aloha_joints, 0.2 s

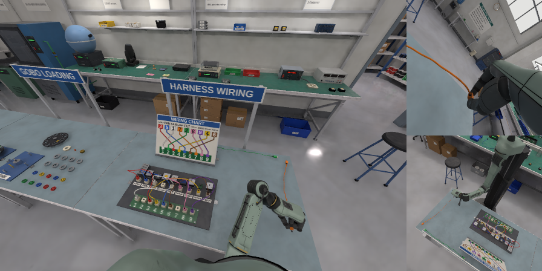R joints -16 5 108 -60 -101 50, 528 -73 910, -9 -43 -90, 53 -78 33, 3, tips 18 40 149, 21 69 151, 8 54 75, -14 52 68. Torso joints 673. Base. Head 46 42. Camera 89 60 1660, 52 53 -67, 72 -70 0
[-0.286, 0.087, 1.879, -1.055, -1.764, 0.870, 0.02, 0.018, 0.040, 0.149, 0.021, 0.069, 0.151, 0.008, 0.054, 0.075, -0.014, 0.052, 0.068, 0.673, 0.000, 0.000, 0.000, 0.798, 0.733]

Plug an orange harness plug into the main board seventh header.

[-0.423, -0.020, 2.062, -1.049, -1.772, 0.982, 0.00, 0.021, 0.056, 0.144, 0.024, 0.053, 0.145, 0.008, 0.054, 0.076, -0.013, 0.052, 0.068, 0.673, 0.000, 0.000, 0.000, 0.795, 0.733]
